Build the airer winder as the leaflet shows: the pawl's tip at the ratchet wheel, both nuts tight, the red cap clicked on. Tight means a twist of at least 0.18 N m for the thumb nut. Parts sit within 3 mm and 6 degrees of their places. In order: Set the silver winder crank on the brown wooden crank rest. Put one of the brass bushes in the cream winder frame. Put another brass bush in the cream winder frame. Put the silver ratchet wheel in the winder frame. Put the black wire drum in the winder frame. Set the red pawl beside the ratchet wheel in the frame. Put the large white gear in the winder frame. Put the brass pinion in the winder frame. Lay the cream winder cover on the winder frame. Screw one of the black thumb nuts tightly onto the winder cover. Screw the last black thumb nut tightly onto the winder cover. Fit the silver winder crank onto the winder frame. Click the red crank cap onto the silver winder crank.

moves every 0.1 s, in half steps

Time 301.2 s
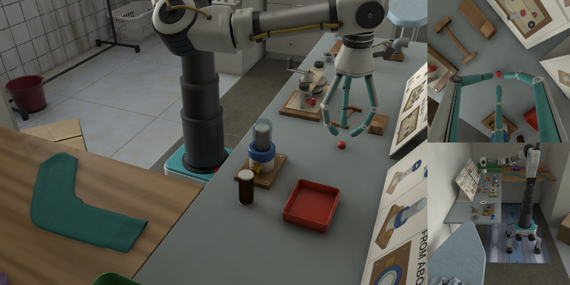C534 R567625443500600500481500402030t500479699i518511700m482511699e478563453

R499542506e501520513
R500546504
R498542504
R498532504
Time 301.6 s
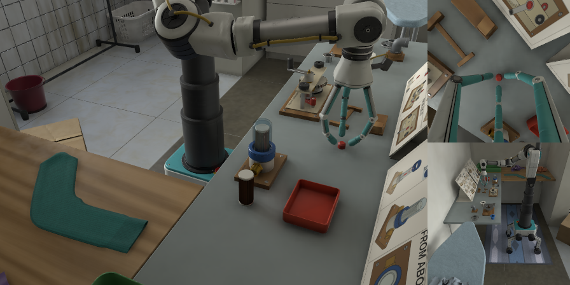C534 R567633444499600500481500402030t500479699i518511700m482511699e478565455

R498520504
hold
hold
hold
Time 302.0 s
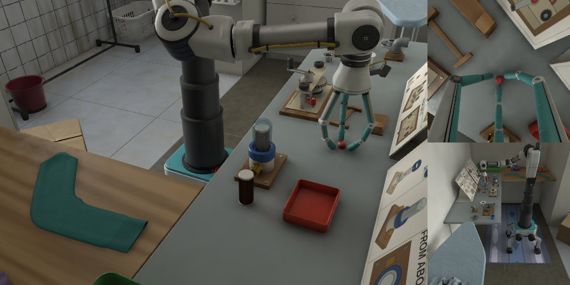C534 R567635444499600500481500402030t500479699i518511700m482511699e478566455

R499496502
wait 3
R499496502
hold
hold
Rt500505500i495497500m504498500
Rt500510500
Rt500505500m504498500
Rt500504500i496497500m504498500
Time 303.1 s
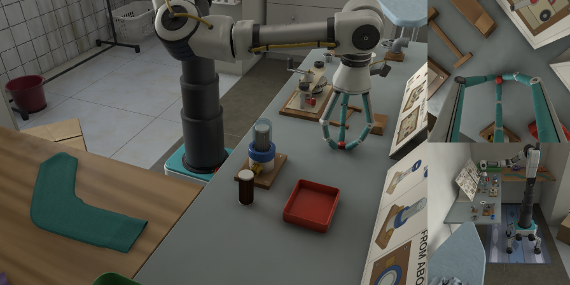C534 R567635444499600500481500402018t500486699i514508700m485509699e478566455

Rm504498500
Rt500504499i495497498m505497498
Rt500512496i485492494m514492494
Rt500519492i476487488m523487489
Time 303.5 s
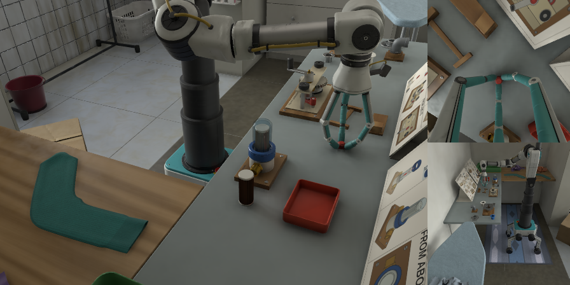C534 R567635444499600500481500402013t500488699i511506699m488507699e478566455

R499492502i477487489m521487490
R500486504t500516494i478487490
R499474508t500517493i476485488m524485488
R496462514t500518493i475484488m525485488
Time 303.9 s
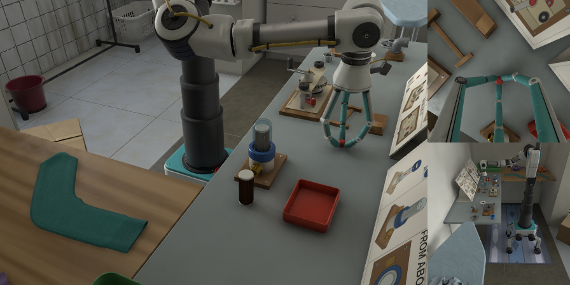C534 R567634444500600500481500402011t500489698i511507699m488507699e478566455

R493452525
R491448542i474485487
R487446564
R484444582
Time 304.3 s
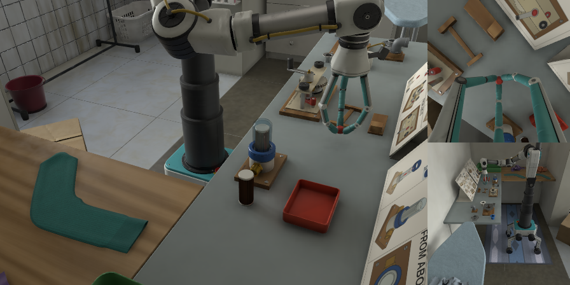C534 R566626449500600500481500402011t500489698i511506699m489507698e477565454

R479442600e490486489
R475438613500500500500e492468479
R473436623e498450469
R471434627e508438466
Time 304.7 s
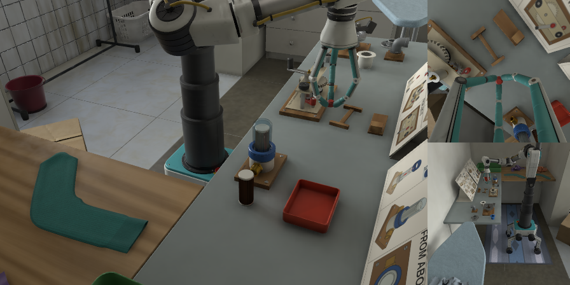C534 R563617466501600499481499402011t500489698i511506699m489507698e476561451

R472438621e517436470
R475442613e524438475
R477448599e524452484
R481456588e526462490
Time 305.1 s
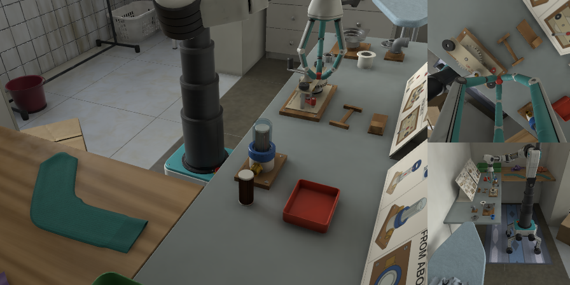C534 R559607484500600499481499402011t500489698i511506699m489507698e480551447

R483466573e522472494
R486480562e519476495
R488494547e512490498
R493506532
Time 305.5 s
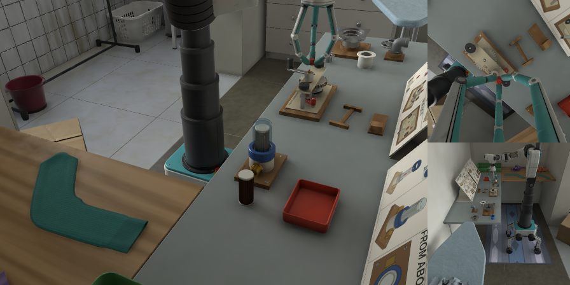C534 R557604495500600499481499402011t500489698i511506699m489507698e484547446

R497510518
R499508508
hold
hold
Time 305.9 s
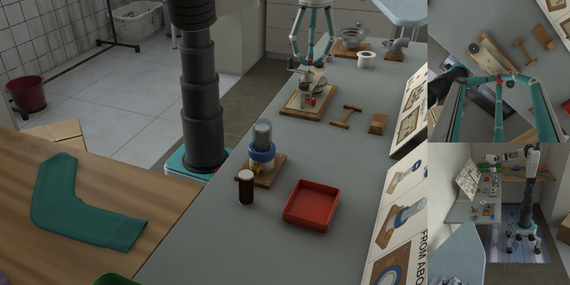C534 R556605497500600500481500402011t500489698i511506699m489507698e485548447

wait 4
R498498504
hold
hold
R498498504500490500500
R498498504500480500500
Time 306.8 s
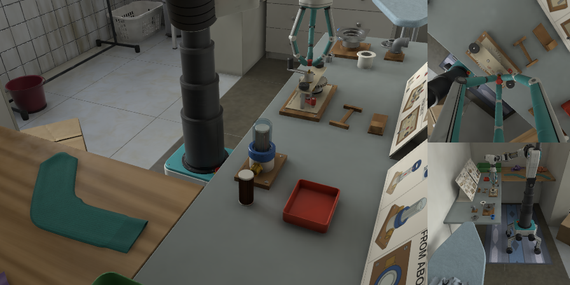C534 R556605497500600500483500401011t500489698i511506699m489507698e485548447

R499498502500466500500m526486488
R499498502500454500500
R499500502500438500500
R498500504500426500500
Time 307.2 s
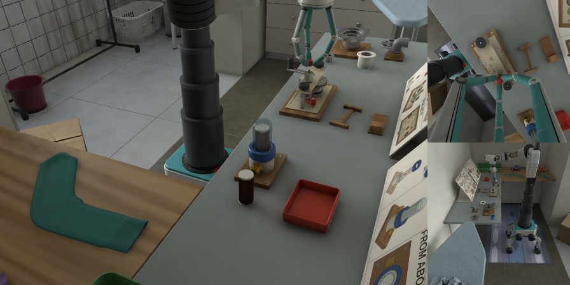C534 R556606497500600500510500401011t500489698i511506699m489508698e485547446

R498500504500410500500
R498498504500400500500
R498498504500394500500
R498498504500396500500
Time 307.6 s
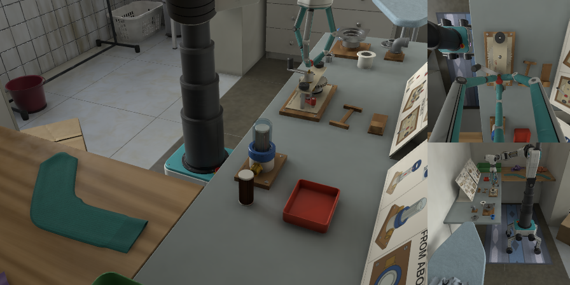C534 R556606497500600500561500421011t500489698i511506699m489508698e485544445

R498500504500402500500
R499500502500414500500i473486487m525484488
R499498502500428500500
R499498502500442500500
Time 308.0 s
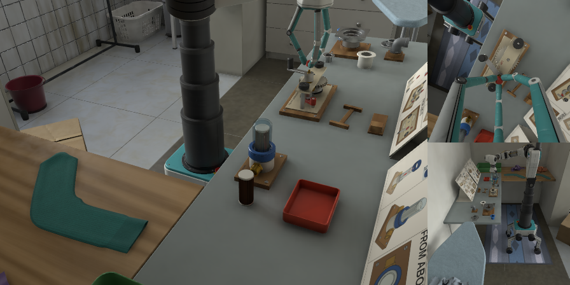C534 R556606497500600500590500457011t500489698i510507699m489507698e485542445

R498498504500456500500
R498498504500468500500
hold
R499498502500490500500
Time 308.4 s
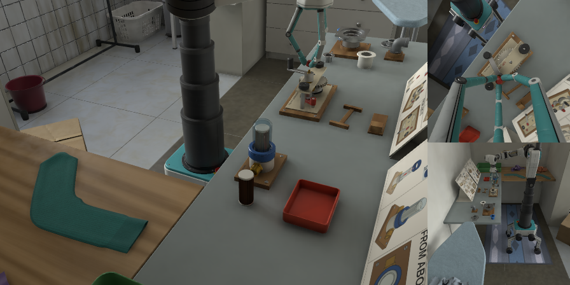C534 R556606497500600500596500473011t500489698i510507699m489507698e485542444

hold
hold
hold
R498506504
R498512504i474484487m526486487
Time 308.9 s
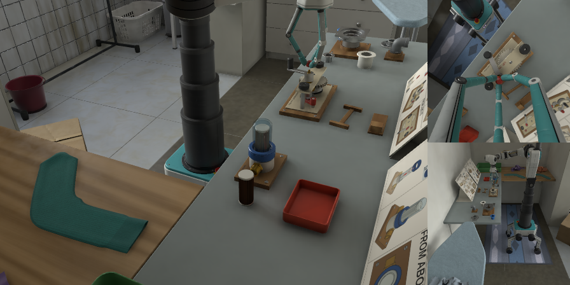C534 R556607497500600500597500475011t500489698i510507699m489507698e485541444

R498516504
R498514504
R498512504
R500510504
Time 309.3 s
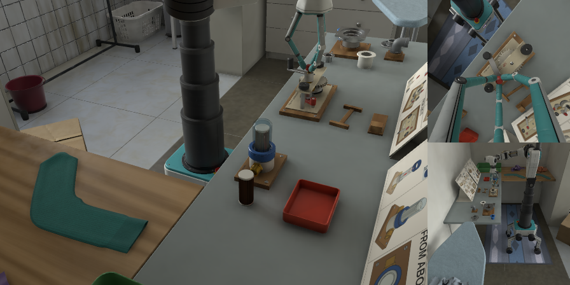C534 R556609497500600500597500475011t500489698i511506699m489507698e484543445

hold
hold
R498500504
hold
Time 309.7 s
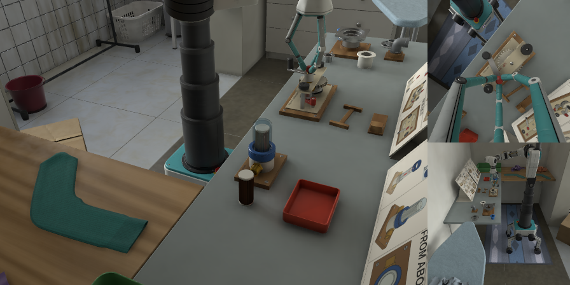C534 R556610497500600500597500475011t500489698i511506699m489508698e484543445

hold
R500502500i472486487m524485489
R501504498
R501508498
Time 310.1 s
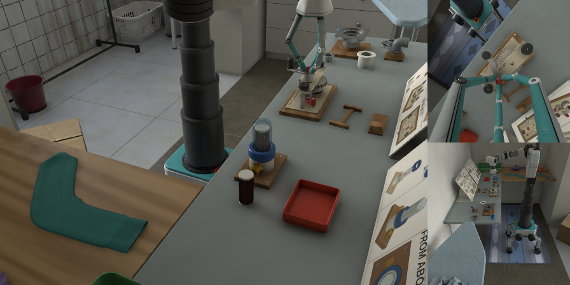C534 R556611497500600500597500475011t500489698i510507699m489507698e484543445

R500508500
R499508502
R499510502
R499514502
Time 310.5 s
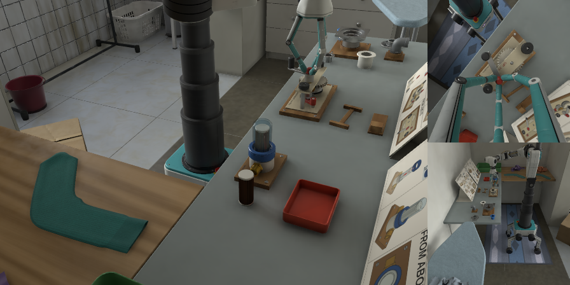C534 R556611496500600500597500475011t500490698i510507699m489507698e484543445

R499516502
Rt500517494i474485487m526486488
R497514503
hold
Rt500519493i475485489m525485489
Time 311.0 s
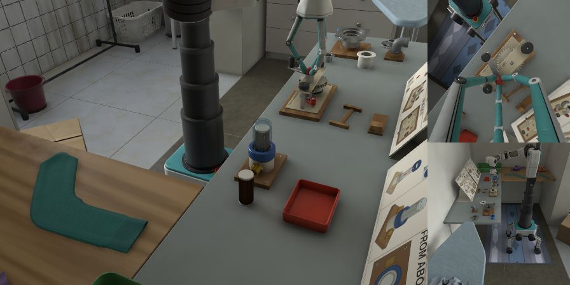C534 R556611496501600500597499475011t500489698i510507698m488507698e484543445

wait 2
R497508503
R497500503
R497494503
R497488503
hold
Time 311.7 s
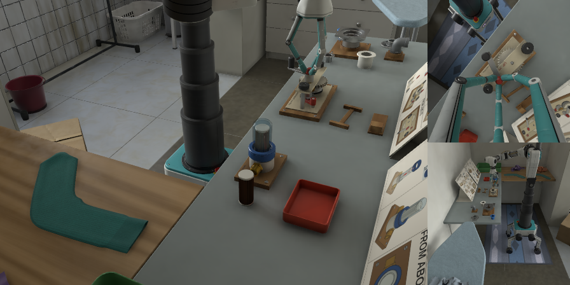C534 R556611496500600500597500475011t500489698i510507699m488507698e484543445

R499490502
hold
hold
hold
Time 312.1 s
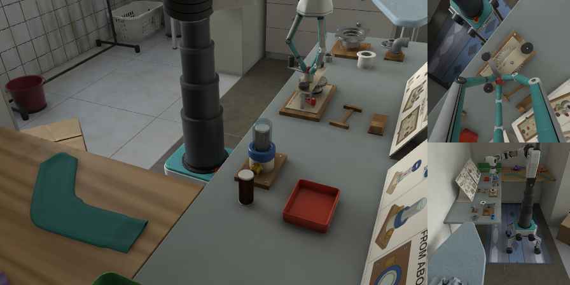C534 R556610496500600500597500475011t500489698i510507699m488507698e484543445

R498496504500504500500
R498496504500506500500
R498496504500510500500
R499496502500512500500
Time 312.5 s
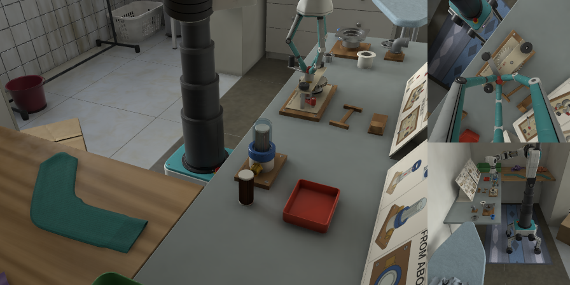C534 R556610496500600500596500472011t500489698i510507699m488507698e484543445

R499496502500514500500
R499496502500516500500i474485487
hold
hold
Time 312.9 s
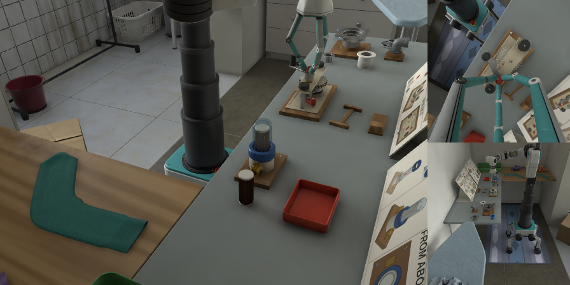C534 R556610496500600501593500464011t500489698i510507699m488507698e484543445

hold
hold
R498502504
R498506504
